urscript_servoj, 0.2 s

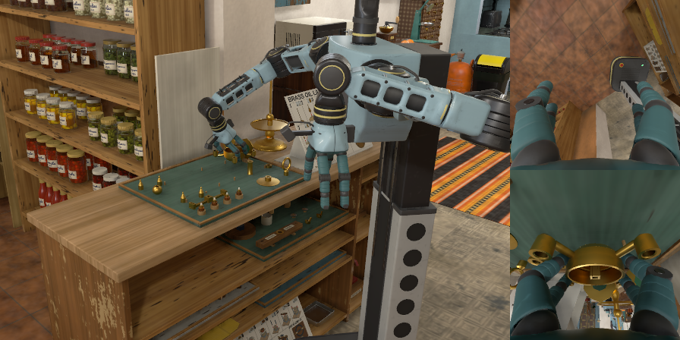R joints 53 73 -83 89 68 -92 72, 329 -512 72, -41 -33 -85, 63 -78 0, 61, tips 20 -38 130, 19 39 131, -19 42 131, -19 -42 131. L joints 93 116 -74 133 -78 105 -72, 264 428 335, 0 0 -100, 0 -100 0, 112, tips 19 66 131, 19 -66 131, -19 -66 131, -19 66 131. Torso joints 783. Base. Camera 552 1350 751, -15 -92 -37, -99 16 1
servoj([0.9233, 1.2771, -1.4433, 1.5453, 1.1868, -1.5978, 1.2482]) # right
rq_move(116) # right
set_thumb([0.020, -0.038, 0.130]) # right
set_index([0.019, 0.039, 0.131]) # right
set_middle([-0.019, 0.042, 0.131]) # right
set_ring([-0.019, -0.042, 0.131]) # right
servoj([1.6249, 2.0201, -1.2919, 2.3177, -1.3609, 1.8263, -1.2492]) # left
rq_move(0) # left
set_thumb([0.019, 0.066, 0.131]) # left
set_index([0.019, -0.066, 0.131]) # left
set_middle([-0.019, -0.066, 0.131]) # left
set_ring([-0.019, 0.066, 0.131]) # left
set_torso([0.783])
set_base([0.000, 0.000, 0.0000])

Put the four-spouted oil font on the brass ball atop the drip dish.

servoj([0.9401, 1.2988, -1.4291, 1.5775, 1.1949, -1.6339, 1.2481]) # right
rq_move(149) # right
set_thumb([0.019, -0.009, 0.123]) # right
set_index([0.019, -0.005, 0.116]) # right
set_middle([-0.019, -0.007, 0.115]) # right
set_ring([-0.019, 0.006, 0.116]) # right
servoj([1.6247, 2.0223, -1.2933, 2.3176, -1.3617, 1.8248, -1.2517]) # left
set_base([0.000, 0.000, -0.0005])
